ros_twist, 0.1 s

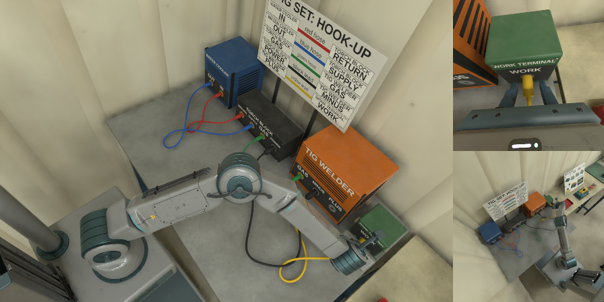R 641 -458 919, 67 -7 -74, -11 -99 -1, 46. Base. Camera 80 -389 1852, 41 41 -81, 75 -66 5

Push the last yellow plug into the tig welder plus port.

twist: {linear: {x: -0.046, y: 0.019, z: 0.079}, angular: {x: 0.00, y: 0.00, z: 0.09}}
gripper: {position: 0.046}
cmd_vel: {linear: {x: 0.000, y: 0.000}, angular: {z: 0.00}}
